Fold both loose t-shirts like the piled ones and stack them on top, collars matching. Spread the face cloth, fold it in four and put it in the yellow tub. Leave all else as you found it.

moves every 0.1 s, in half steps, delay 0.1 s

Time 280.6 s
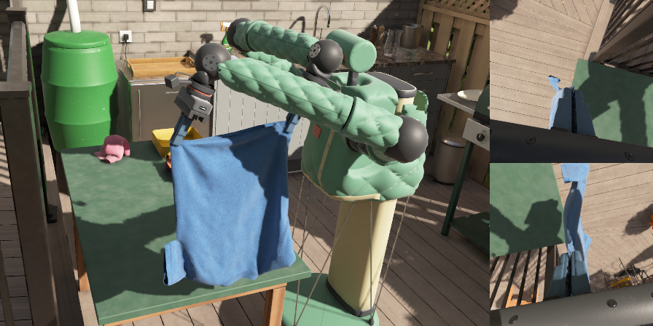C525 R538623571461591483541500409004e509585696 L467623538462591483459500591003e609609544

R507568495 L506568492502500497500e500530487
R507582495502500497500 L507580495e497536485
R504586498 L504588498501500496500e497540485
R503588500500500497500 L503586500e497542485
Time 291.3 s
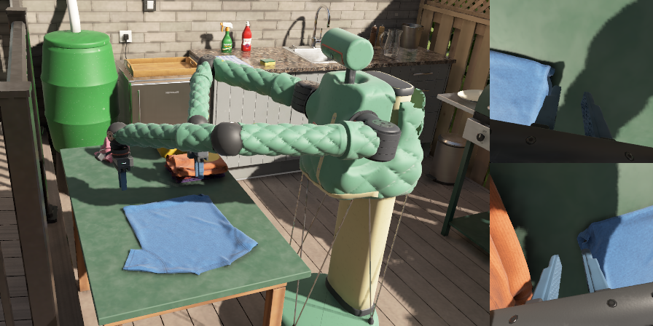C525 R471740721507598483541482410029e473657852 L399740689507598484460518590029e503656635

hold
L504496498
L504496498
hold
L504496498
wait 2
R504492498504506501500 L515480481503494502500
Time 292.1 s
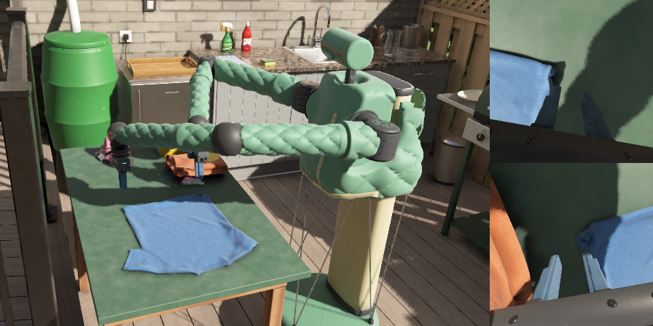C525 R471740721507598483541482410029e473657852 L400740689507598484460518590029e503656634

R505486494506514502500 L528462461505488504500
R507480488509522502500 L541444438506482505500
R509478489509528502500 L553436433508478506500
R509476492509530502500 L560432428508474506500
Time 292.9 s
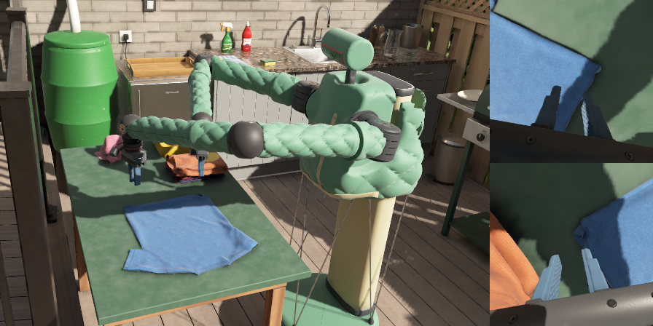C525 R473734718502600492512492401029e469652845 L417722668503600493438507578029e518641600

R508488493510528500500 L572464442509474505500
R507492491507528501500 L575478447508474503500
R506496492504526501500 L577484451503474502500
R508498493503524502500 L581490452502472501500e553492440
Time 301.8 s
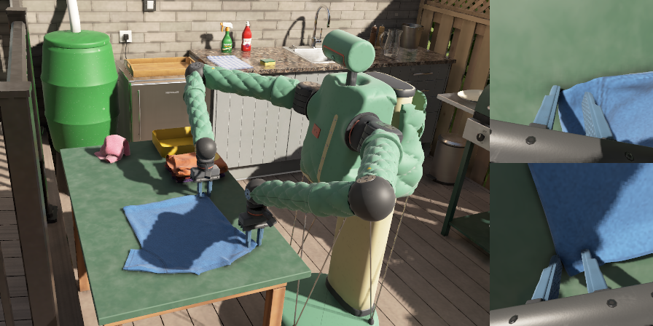C525 R477757711500600500409500459028e461661829 L527756628500600500409500459031e596649536

R502504501
L502502501
R502504501500500500496 L500504500500500500495
R500504500
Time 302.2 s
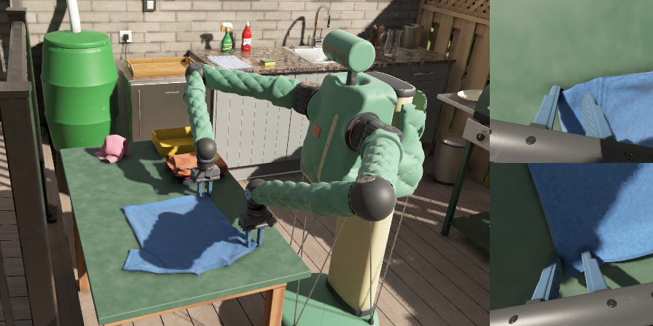C525 R477757711500600500409500459028e460662829 L527756628500600500409500459031e596649536

R498502499500500500495 L498502499500500497494
R497502500 L498502499
R497504500501500498495 L498502499500500500495
R496502499 L498504499500500500500
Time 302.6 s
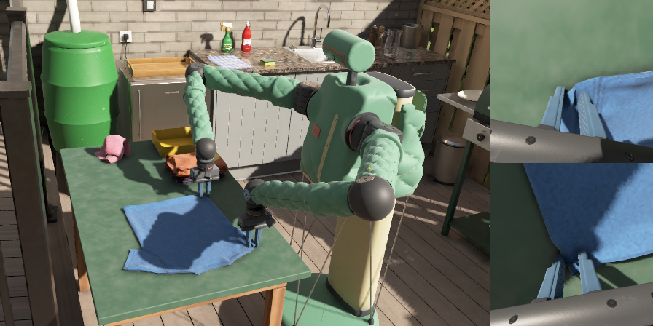C525 R477757710500600499409499459015e460662829 L526756627500600500409500459016e595649536

R497502498500500500495 L498502499500500500495
R496504499 L497502498
R497504500500500500497 L498504499500500500497
R497502500 L498502499
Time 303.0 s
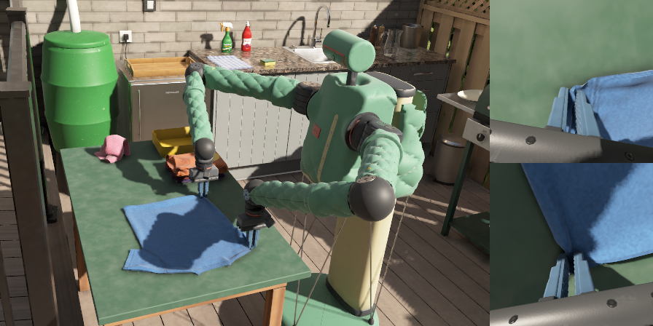C525 R476757710500600499409500459005e460662828 L525756627500600500409500459006e595649536

R498502499 L498502499500500497495
R497504498 L497504498
hold
R500502500 L500502500
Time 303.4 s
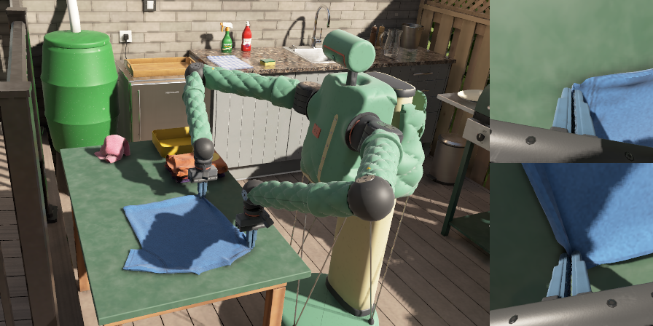C525 R475757709500600500409500459004e460662828 L524756627501600500409501459003e595649536

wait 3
L503504500
hold
hold
R498490499504500495500 L498488499501500496500
R494476498506500489500 L495470496503498490500
R488464493507500485495 L486454492506498487500e489474507
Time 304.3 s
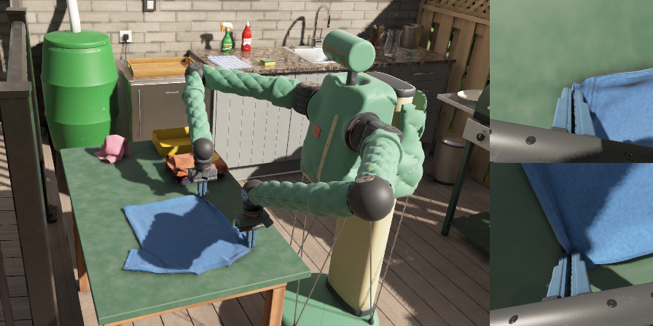C525 R475757709501600501409501459004e460661828 L524756626501600501409502459003e595649536

R483456492508500483500 L476444489508500483500e491472505
R479456488508500483500 L467446484508500483500e483478509
R473464486508500481500 L458454479508500481500
R464474481508500481500 L451466474508500481500
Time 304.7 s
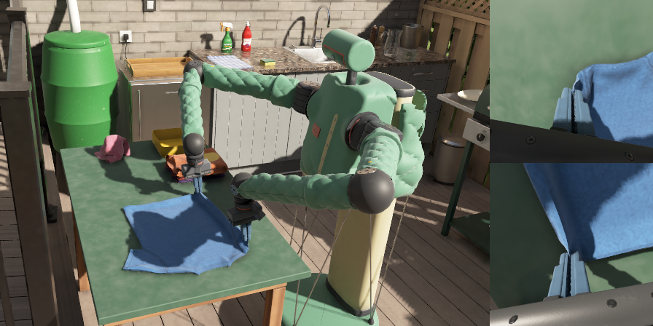C525 R471749707513599506410514460002e459658825 L519746624512599506410514459003e594644537

R459486481508500481500 L447480473508500481500
R459494481509500482500 L444494471509500482500
R462500480508500483500e483508448 L444504474509500482500e443514521
R464510481509498482500 L447516473508500481500
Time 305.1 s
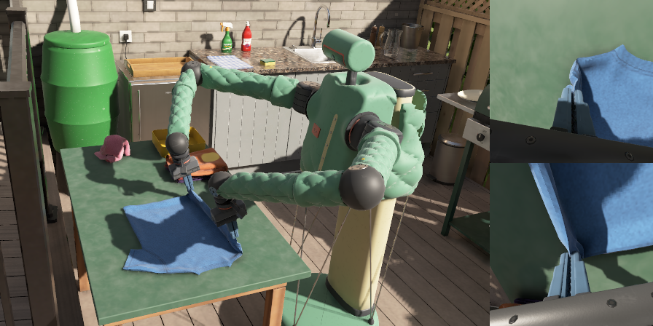C525 R463746703526596512412529461002e456658818 L508742618526596512413528460003e588643540

R467520484508500481500 L455528477506500482500
R476528489508500481500 L465538483506500482500
R483528492506500482500 L476542489508500483500
R491524495506500487500 L488536493506500487500
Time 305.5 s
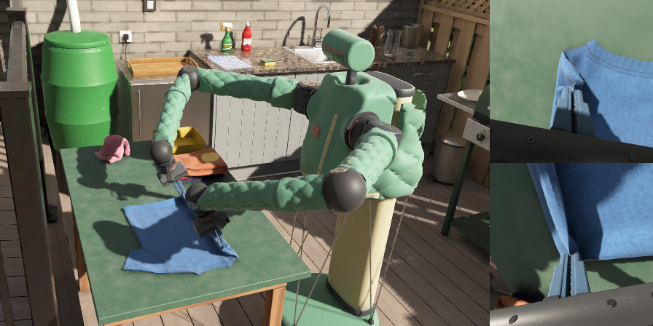C525 R456750699539590518418543463002e454661809 L498747613539591517418542462003e577648543

R496520499505500491500 L495528496505500491500
L500514500
hold
L502496501498500499500
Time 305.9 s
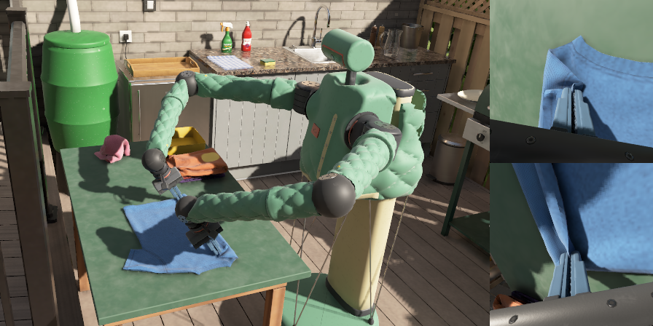C525 R454754699545587521421550464002e453665805 L496754612545587521421550464003e573653545

R502498501
L502498501
hold
hold
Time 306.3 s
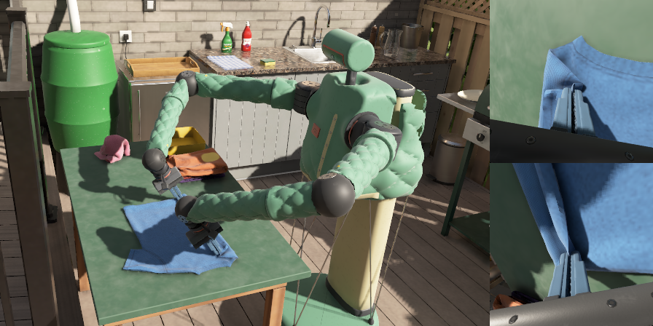C525 R454754699545587521421550464002e453665805 L496754612545587520421550464003e573653545

R502498501
R502498501500500500526 L502498501500500500525
R500496500 L498494499
R494492498 L494490498503502500500
R494492498 L494490498
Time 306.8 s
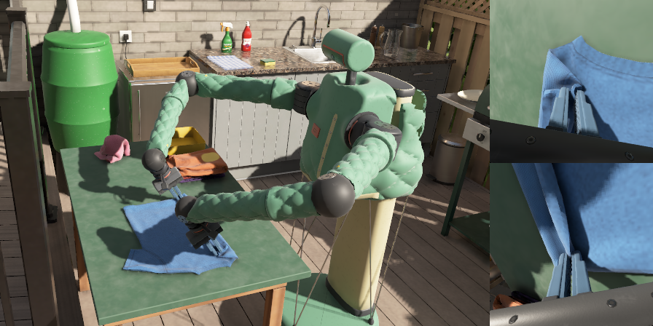C525 R454754699545587521421550464015e453665805 L496754612546587520421550464020e573653545

hold
hold
R502496501498500499500
hold
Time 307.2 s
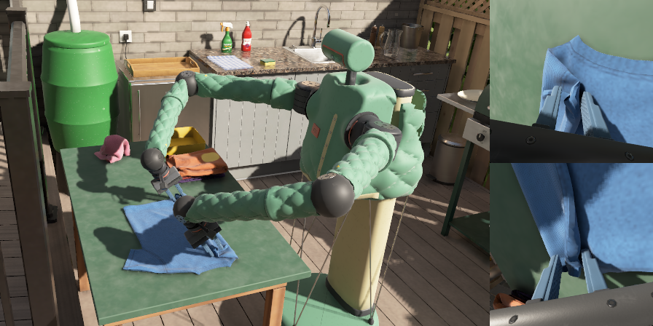C525 R453754698545587521421550464028e453665805 L495753611546586521421550465028e572653545

R502498501
hold
R500498500 L499498502
R491500495500500503500 L487496497498500503500e477500513
R479502488499500504500 L475494493496500505500
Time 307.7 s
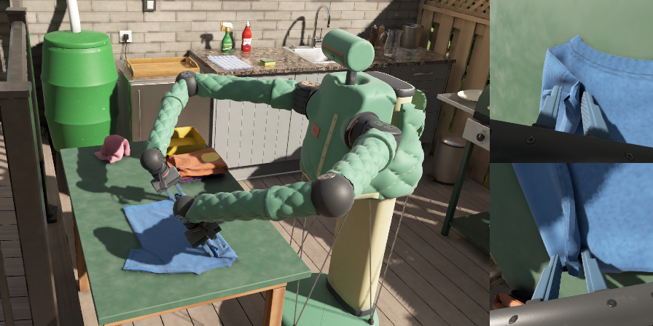C525 R453754698546587520421550464028e453665805 L495753611546586521421550465028e572653545

R465500483498500509500 L465488490494500511500
R458500479494500513500e492494471 L462482490493498515500
R455496477492500519500e494494475 L465466493491498521500
R455494477490500523500e496494482 L471454498487500526497
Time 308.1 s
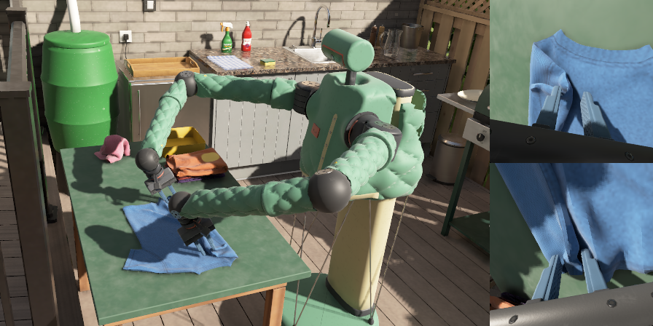C525 R445754694540590518418544463028e452664802 L487750609538591517417542462028e570650546

R462488480491500521500 L489456507487500526500
R467480484492500519500 L508464519490500523494
R473470486492500517500 L526472528494500518500
R477462487492500517500 L537474537494500518497e518480494
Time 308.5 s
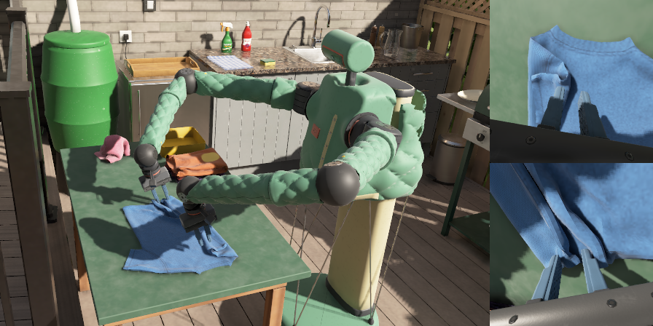C525 R437752690526596513413529461028e452661801 L486743611523597510412525460021e575644545

R479458488492500517500 L545478543494500518500e517480495
R477458487494500518500 L548482546492500517500e514484496
R474466487495500516500 L548492543493500515500e511492496
R471474485493500515500 L543498536494500513497
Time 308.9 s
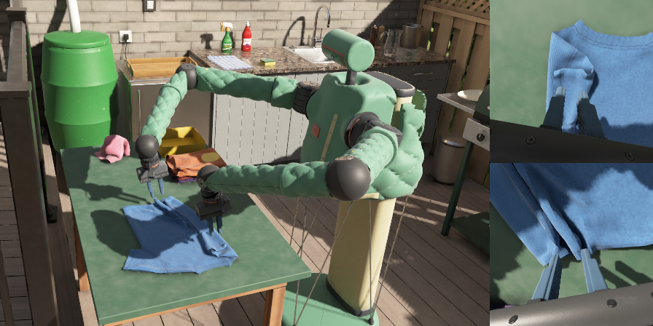C525 R432744687515599507410517460028e452656802 L494739620511599504410512459018e580639543

R467480484493500515500 L540506534497500510500
R464482484494500513500 L540512534497500508500
R467484484496500512500 L538518530497500508500
R468488485494500511500 L535520527497500508500
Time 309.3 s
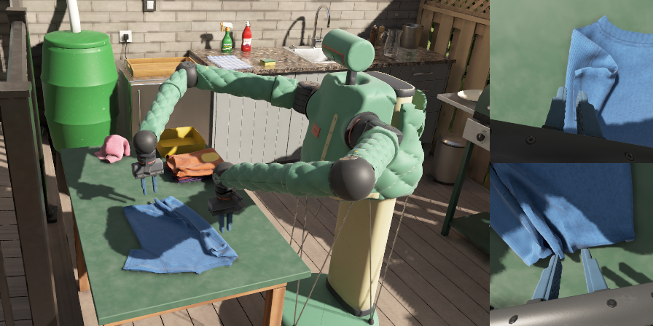C525 R425740683506600503409506459028e452653801 L502741626503600501409504459015e583638542

R473492489495500509500 L528518520
R481494492498500506500 L520514513498500503500
R491496495 L511506509
R498496499499500502500
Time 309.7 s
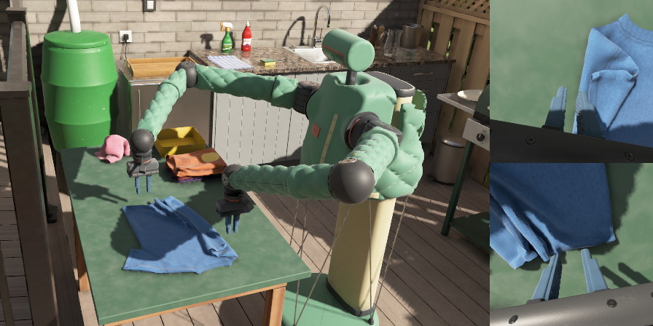C525 R420739681500600501409501459028e452653800 L507745630500600499409500459015e583640542

hold
L502498501
R508498503500500500497 L500494500e492498504
R532500515500500500497 L486478492e493490505
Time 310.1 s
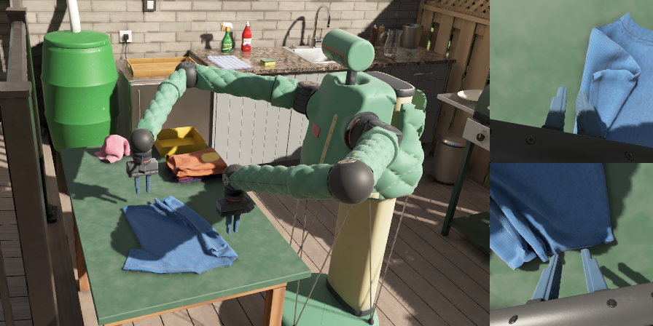C525 R420739681500600500409500459028e452653800 L507745630500600499409500459015e583640542

R559504529 L468458480500502500503e496484505
R583508540500500500495 L448442469e496482505
R593510543500500500490 L436434462500500500506e491482508
R584512539 L428446459e485488509
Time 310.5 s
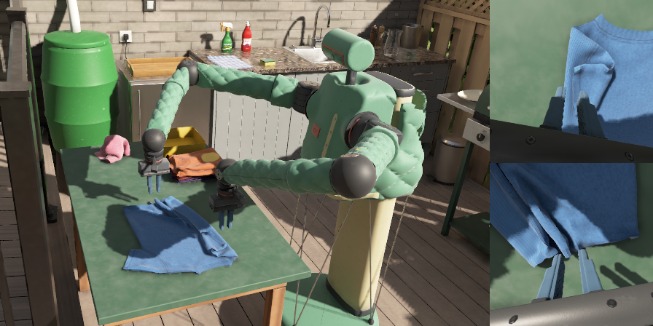C525 R433741687500600500409500459015e453653806 L499737625500600500409500459021e583636543

R566512529 L424460458502500501500e473496515
R548514520 L418476455e464504517
R536514516 L415484453500500500505e457506519
R528514512 L412488453e454512520
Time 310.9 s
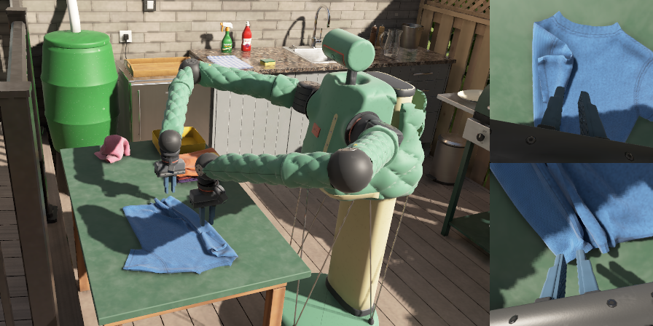C525 R445744692500600500409500459015e455653813 L483730616500600501409500459026e581634544

R526514513500500500497 L409488454500500500503e447512525
R521514509 L409490454e443518527
R517516508 L406494454e438520530
R510516503 L406496454e437524532
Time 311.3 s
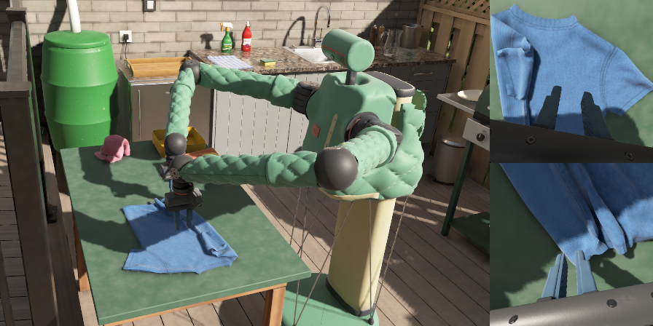C525 R449747695500600500409500459012e456655815 L464728606501600501409501459029e572635548

R504516501 L411500458e433524536
R503516500 L408506458e431530539
R502518501 L410510459e428534543
R502518501 L416514464
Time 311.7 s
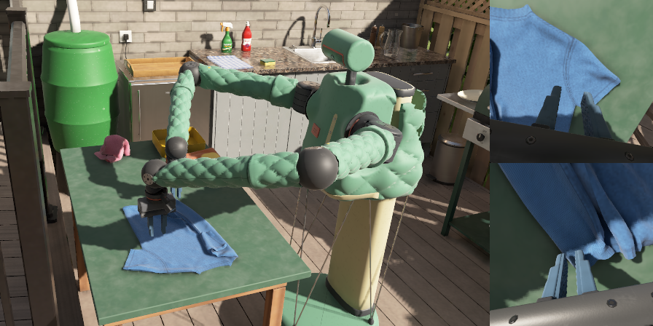C525 R450751695500600501409500459012e456657815 L444729596501600501409501459029e561638554

R503516500 L427516470
R503512500 L445514477
R503508500 L461510482
L479502491
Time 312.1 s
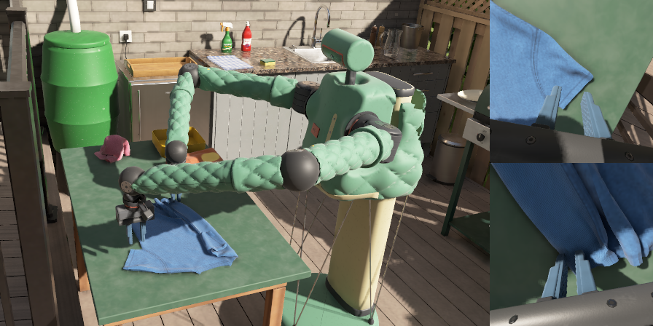C525 R450755695500600500409500459012e455659815 L430732590501600501409501459029e551643561

hold
R503498500
hold
hold
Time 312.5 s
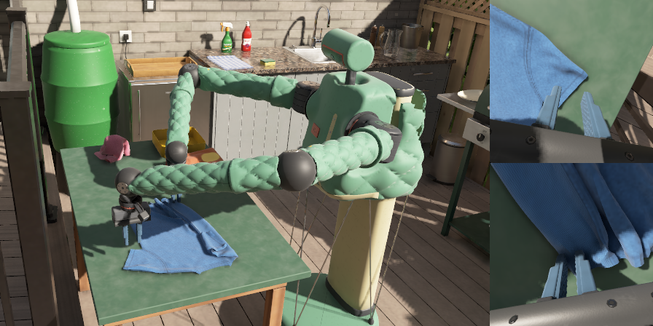C525 R450756695500600500409500459012e455659815 L428733590501600501409501459029e549645562

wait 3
R502498501
hold
R503500500
R503500500
R503500500
R508500503
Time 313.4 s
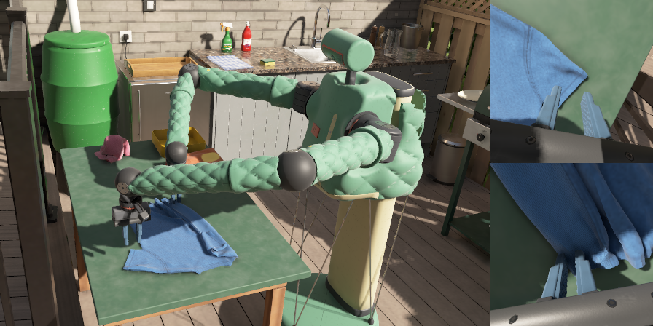C525 R450756695500600500409500459012e455659814 L428733590500600500409501459029e549645562

R515500507
R519498508
R519498508
R517500508
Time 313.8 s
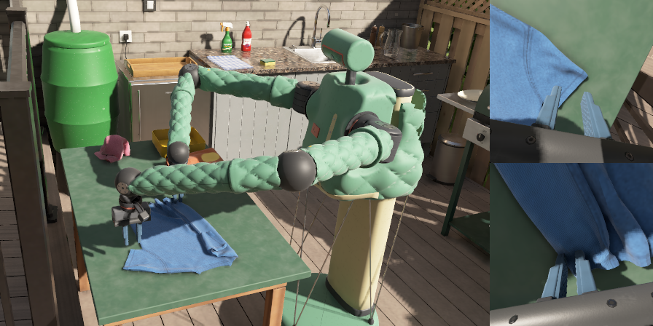C525 R452756696500600500409500459012e456659815 L428733590501600501409501459029e549645562

R517500508
R519498508
R519498508
R518500509
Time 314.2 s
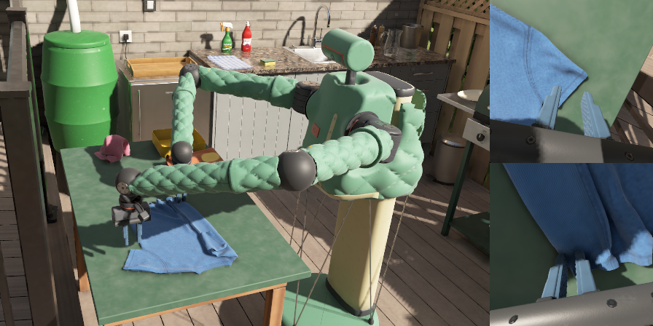C525 R455756697500600500409500459013e456660817 L428733590501600501409501459029e549645562

R518500509
R519500508
R519500508
R519498508
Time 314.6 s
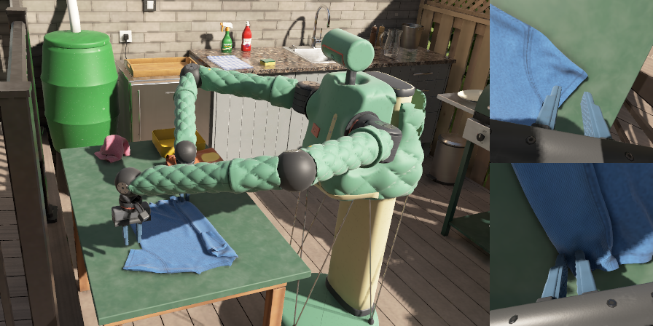C525 R458757699500600500409500459013e457660819 L428733590500600501409501459029e549645562

R519500508
R519500508
R518500506
R513500506
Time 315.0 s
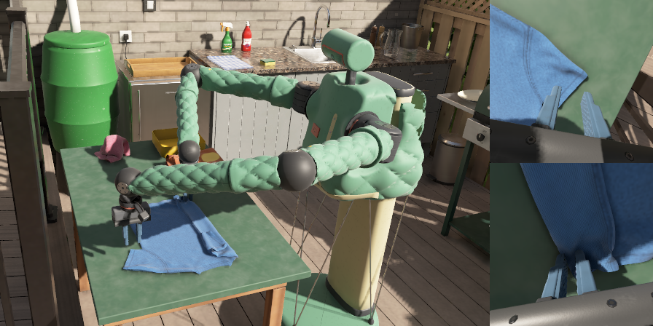C525 R462757701500600500409500459013e457660820 L428733590501600501409501459029e549645562

hold
hold
hold
R501474498
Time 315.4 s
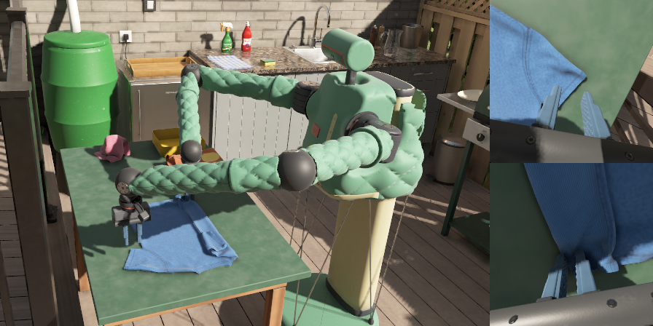C525 R463757702500600500409500459013e457660821 L428733590501600501409501459029e549645562

R500452497498500499500
R495438493
R486436489500500500503
R463440479e493476474
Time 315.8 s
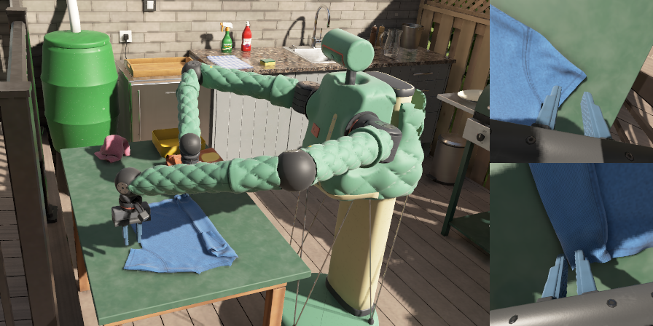C525 R462748701500600499409500459012e458658823 L428733590501600500409501459029e549645562

R440448470500500500505e489478466
R422458464e487486459
R411462460500500500503e484490452
R413476459e482500445
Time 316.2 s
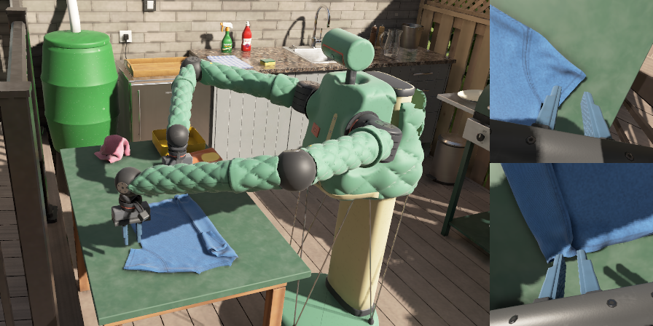C525 R449738694500600500409500459020e457652818 L428733589500600500409501459029e549644562

R411480458500500500503e482502442
R419492461 L503496500
R422496464500500503503
R425498463
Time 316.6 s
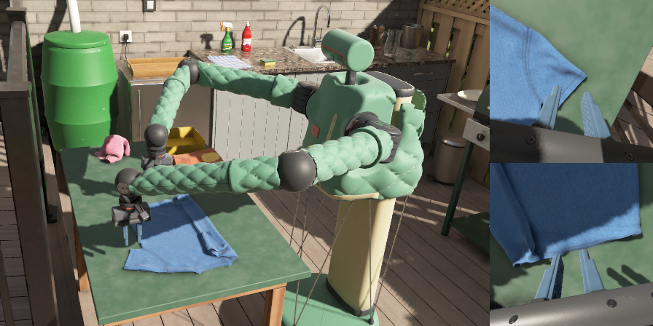C525 R431736686501600500409501459026e454651809 L428733589501600500409501459029e549645562

R424502460
R430506465500500500500
R436506468500500500504e487518433
R449506475e491514447
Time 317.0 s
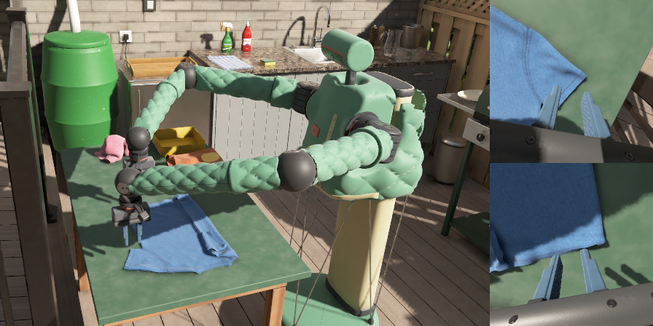C525 R415737678501600500409501459031e452654799 L428733589500600501409501459029e549645562

R464504481
R482502491
hold
R502496501499500502500
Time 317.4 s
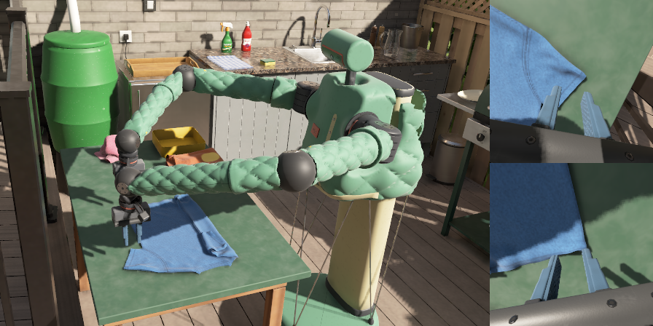C525 R409738675501600500409501459030e451654792 L428733589500600501409501459029e549644562

hold
R502498501 L503500500
R502508501 L503512500
R500520503 L503526500499500502503
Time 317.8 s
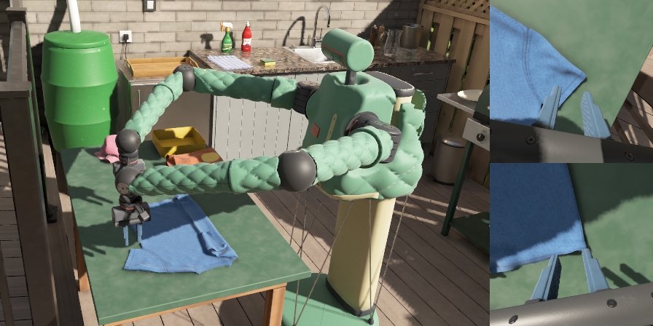C525 R409738675500600500409500459030e451654792 L428733589500600501409501459029e549645562

R500532503 L500540500
R498540503 L500550500
R498542503 L503556500
R498542503 L503554500
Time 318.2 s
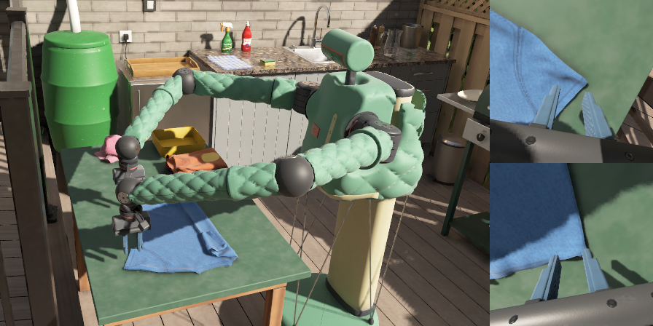C525 R408746675500600500409500459030e451658792 L428743589500600500409500459032e548649562

R499538504 L503548500
R499534504 L503546500
R499524502 L503534500
R500518500 L503522500
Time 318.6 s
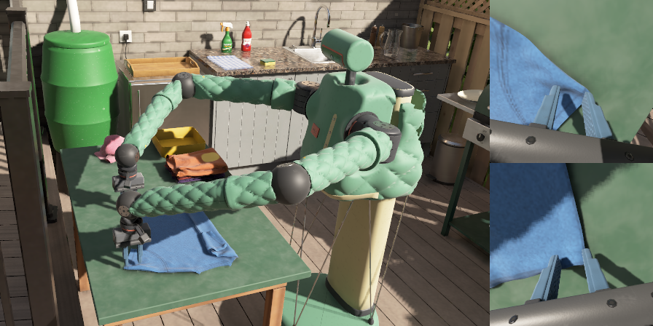C525 R407754676500600500409500459030e450662791 L428753589500600500409500459032e546655562

R502508501 L503510500
hold
hold
hold
hold
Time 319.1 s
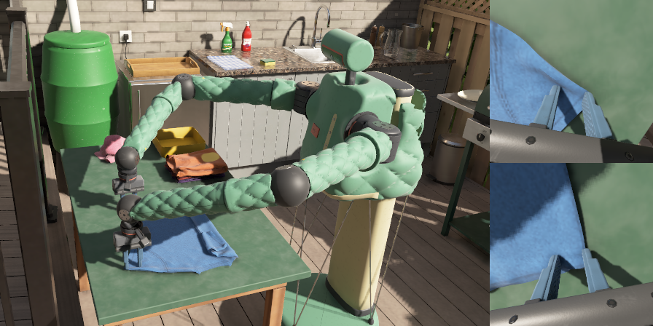C525 R407756676500600500409500459030e450664791 L428756589500600500409500459032e546657563

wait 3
R502498501 L503498500
R502502501 L503500500
R502504501 L503504500
R503504500 L502504501
R503504500 L502504501
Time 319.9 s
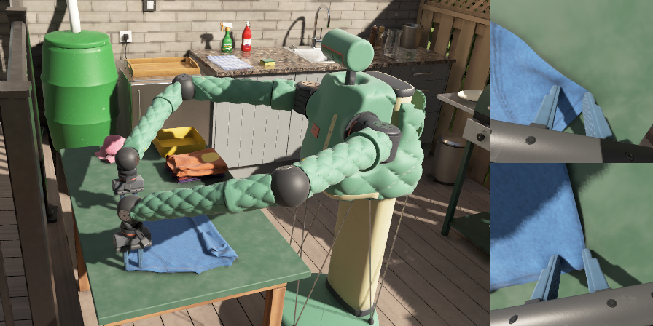C525 R407757676500600500409500459030e450664791 L428757589500600500409500459032e546657563

R503504500 L503504500
L503506500
hold
hold
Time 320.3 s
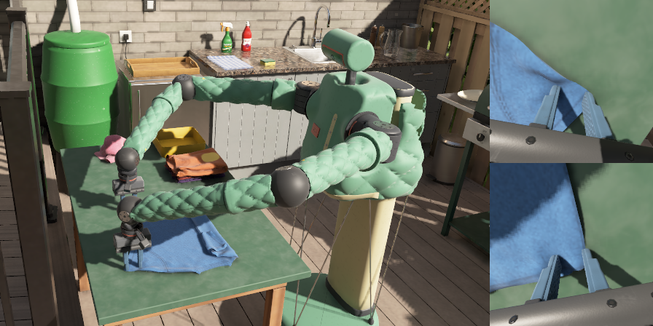C525 R407757676500600500409500459030e450665790 L428757589500600500409500459032e546658563

hold
R503504500499500502494 L503504500500500500494
R504504501 L504504501
R506504502500500500495 L506504502500500500490
R508504503 L508504503
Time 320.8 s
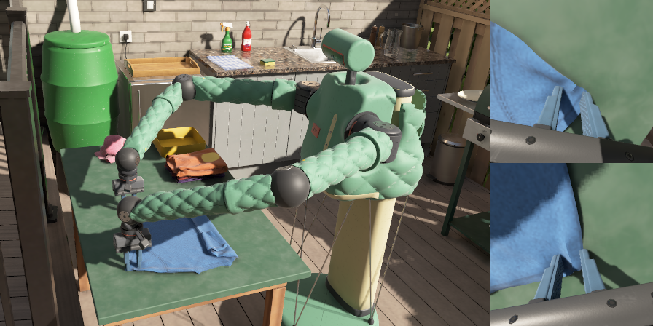C525 R407757676500600499409500459024e450665791 L428757589500600500409500459026e546658563

R508504503500500500495 L509504502500500500495
R508502503 L510504503
R508502503500500500495 L510504503498500499494
R508504503
